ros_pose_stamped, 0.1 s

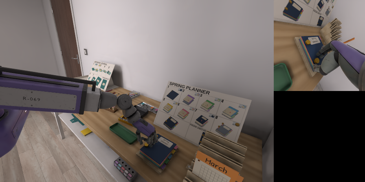R 612 -186 60, -7 -9 -99, 74 -67 1, 32, tips 15 24 122, 24 71 123, 6 71 123, -9 31 78, -18 32 70. Base. Camera 345 -559 517, 46 80 -38, 87 -49 1
pose: {position: {x: 0.6119, y: -0.1860, z: 0.0601}, orientation: {x: 0.912, y: 0.405, z: -0.052, w: 0.028}}
gripper: {position: 0.0318}
thumb: {thumb_x: 0.0151, thumb_y: 0.0239, thumb_z: 0.1222}
index: {index_x: 0.0235, index_y: 0.0708, index_z: 0.1225}
middle: {middle_x: 0.0065, middle_y: 0.0706, middle_z: 0.1225}
ring: {ring_x: -0.0087, ring_y: 0.0313, ring_z: 0.0783}
little: {little_x: -0.0180, little_y: 0.0322, little_z: 0.0699}
base: {forward: 0.0000, left: 0.0000, turn_left: 0.000}

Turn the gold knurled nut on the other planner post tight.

pose: {position: {x: 0.6114, y: -0.1857, z: 0.0599}, orientation: {x: 0.799, y: 0.599, z: -0.037, w: 0.040}}
gripper: {position: 0.0319}
thumb: {thumb_x: 0.0152, thumb_y: 0.0239, thumb_z: 0.1222}
index: {index_x: 0.0235, index_y: 0.0703, index_z: 0.1225}
middle: {middle_x: 0.0065, middle_y: 0.0705, middle_z: 0.1224}
ring: {ring_x: -0.0084, ring_y: 0.0308, ring_z: 0.0771}
little: {little_x: -0.0177, little_y: 0.0322, little_z: 0.0708}
